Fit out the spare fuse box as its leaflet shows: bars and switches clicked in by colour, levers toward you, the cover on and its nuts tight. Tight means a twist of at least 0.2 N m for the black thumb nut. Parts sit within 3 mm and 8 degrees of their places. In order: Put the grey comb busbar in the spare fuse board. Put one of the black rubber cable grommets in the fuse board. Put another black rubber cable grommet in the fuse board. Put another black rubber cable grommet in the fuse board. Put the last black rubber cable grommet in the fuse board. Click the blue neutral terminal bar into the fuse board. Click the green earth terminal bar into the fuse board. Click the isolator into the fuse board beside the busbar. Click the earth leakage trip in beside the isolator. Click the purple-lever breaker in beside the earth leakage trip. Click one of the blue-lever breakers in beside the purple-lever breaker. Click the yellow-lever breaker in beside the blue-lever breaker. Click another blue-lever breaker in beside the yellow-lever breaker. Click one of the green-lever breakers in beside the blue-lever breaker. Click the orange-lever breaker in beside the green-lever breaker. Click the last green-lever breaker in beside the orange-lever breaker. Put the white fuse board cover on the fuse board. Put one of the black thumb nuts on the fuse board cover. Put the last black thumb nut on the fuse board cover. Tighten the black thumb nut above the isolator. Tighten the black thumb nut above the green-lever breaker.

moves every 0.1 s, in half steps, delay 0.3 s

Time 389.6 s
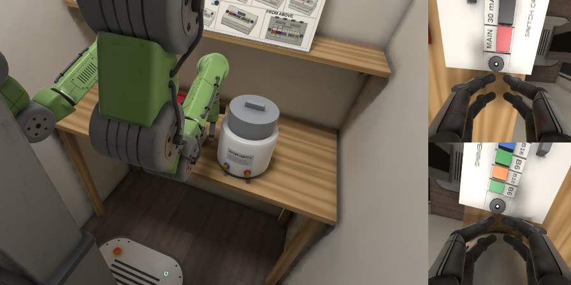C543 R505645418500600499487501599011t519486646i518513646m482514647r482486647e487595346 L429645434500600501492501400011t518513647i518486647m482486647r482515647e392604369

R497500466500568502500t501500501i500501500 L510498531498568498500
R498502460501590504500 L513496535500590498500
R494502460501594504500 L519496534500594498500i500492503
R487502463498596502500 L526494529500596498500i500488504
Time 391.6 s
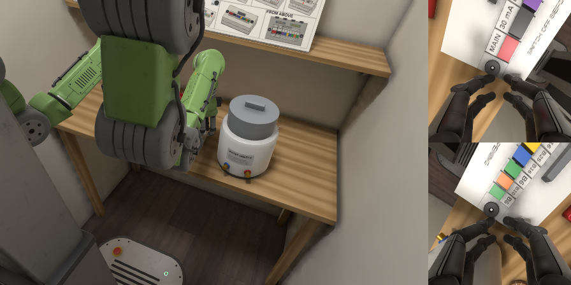C543 R502645421500600500464500593012t518486646i518514647m482514647r482486647e486595346 L431645432500600501515501401014t519514646i518484647m482486647r482515647e393605369

R492502457498594502500t504497502 L512496529500596498500
R487502462500596502500t503498501 L518496528500596500500
R481500468500596500500t502498500 L522498525500594500500i500503499
R478500473500594500500t500500499i500496499 L527498520500594498500
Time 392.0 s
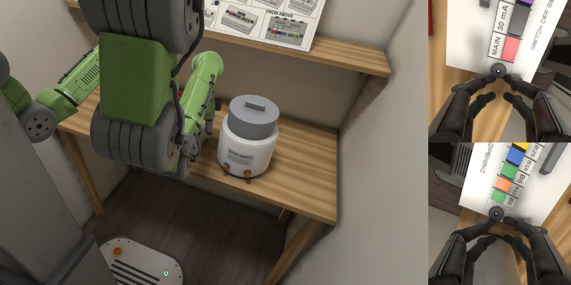C543 R503645415501600500508500600011t517487646i518514647m482514647r482486647e485597340 L432645438500600500471500404014t519515647i518484647m482486647r482515647e395604374

R477500477500584500500i500493498 L527498518500588498500
R484502472498550502500t499501500i500491497 L520498526502554500500t499493498i500501499
R498502468498508502500i500488496 L506498531502508500500t499490498i500499500
R517502479498464502500i500484495 L485496520502454500500t499488497
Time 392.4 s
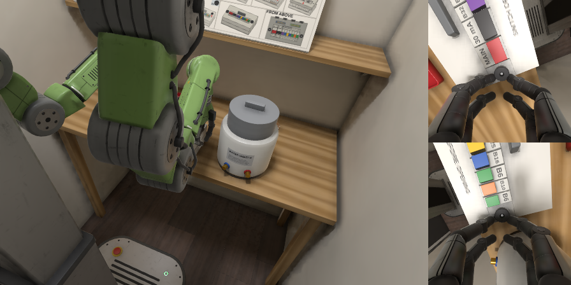C543 R499645409501600501568499573020t519485647i518521649m482514647r482486647e484599335 L436645442500600499419500442018t519521648i518486647m482486647r482515647e399602379

R535498501500432500500i500487496 L462498499500414500500t500490497
R540498523500414500500i500498500 L452498476500400500500t500499500
R533498536500408498500i500503502 L459498463502402500500t500503501
R518500544500408498500i500505502 L475500453502400500500
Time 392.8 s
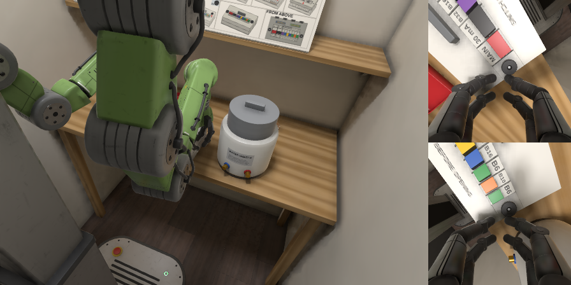C543 R500645405500600500566500575010t518485647i518511645m482514647r482486647e484599332 L436645446500600500422500437009t518512646i518486646m482486647r482515647e399602381

R502500542502416500500i500504501 L493502450500402500500
R487500526502448500500 L507502467500434500500
R481498507502480500500 L516500488500472500500
R482498499 L518500497
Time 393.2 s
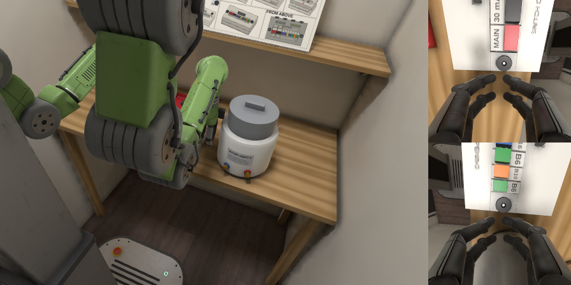C543 R506645413500600499508501600011t518485647i518512646m482514647r482486647e486597341 L429645438500600500483500401011t518513647i518486646m482486647r482515647e394604372

R488498498500500500500 L512500498
R492500497 L508498499t501501500
hold
Ri500498500
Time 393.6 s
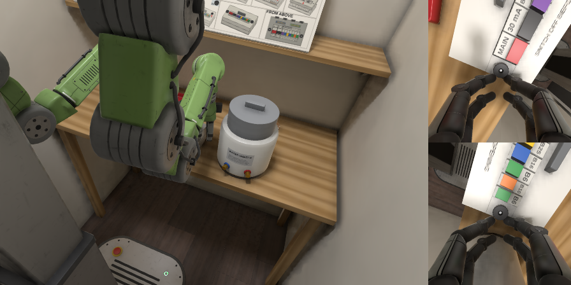C543 R503645415500600500492500600014t518485647i518515647m482514647r482486647e486597341 L432645436500600500504500400012t517514647i518486647m482486647r482515647e394604372

Ri500497500 Lt501498499
Rt500498499i500499499m500503500r500497500 Lt501501499i500498500m500497500r500503500
R495500497t500493499i500504499m500507500r500493500 L502498500t501505499i500494500m500493500r500506500
Rt500492499i500505499 L504498501t501506499i500493499
R492500497t500496500i500505499 L508500501i500495500
